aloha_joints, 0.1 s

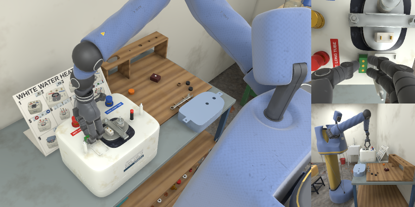R joints 114 4 -106 111 -66 19 15, 576 185 233, -4 4 -100, -100 -3 4, 14, tips 0 -19 176, 15 18 178, -15 18 177. Torso joints 705. Base. Camera -84 528 1113, 50 -52 -70, -67 -74 7
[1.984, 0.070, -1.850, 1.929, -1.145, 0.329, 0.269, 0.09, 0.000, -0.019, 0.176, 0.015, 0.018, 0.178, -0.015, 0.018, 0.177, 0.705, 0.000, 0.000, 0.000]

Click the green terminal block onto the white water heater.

[1.983, 0.067, -1.851, 1.926, -1.146, 0.329, 0.269, 0.00, 0.000, -0.005, 0.171, 0.015, 0.007, 0.174, -0.015, 0.008, 0.174, 0.705, 0.000, 0.000, 0.000]
